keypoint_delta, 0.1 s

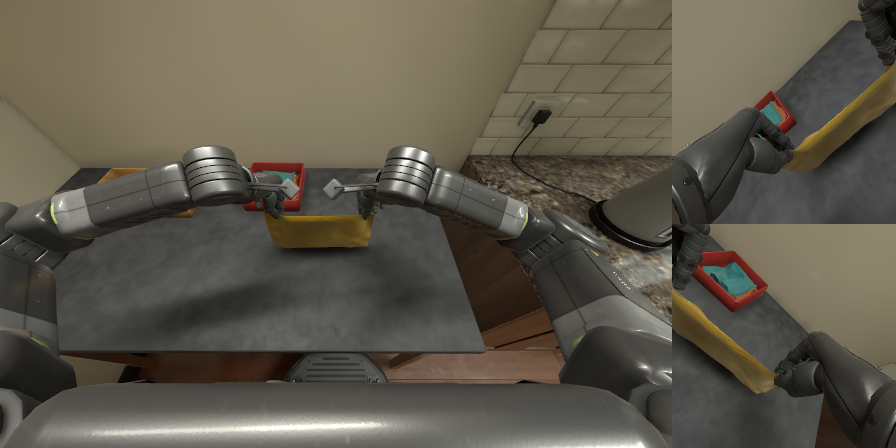R 68 410 347, 0 100 0, -16 0 99, 0, tips 15 38 125, 20 51 126, 5 51 126, -12 47 122, -28 49 109. L -140 411 348, 1 100 0, -16 0 -99, 0, tips 14 -39 124, 22 -50 126, 5 -50 125, -12 -47 122, -28 -49 109. Base. Head 0 53. Camera 593, 0 80 60, 100 0 0

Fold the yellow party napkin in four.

R500518480500499500500499500t505538480i499478490m500490494r500500500l500500500 L500517481499500494500500503t505465482i497519491m500510495r500500500l500499500 B500500500
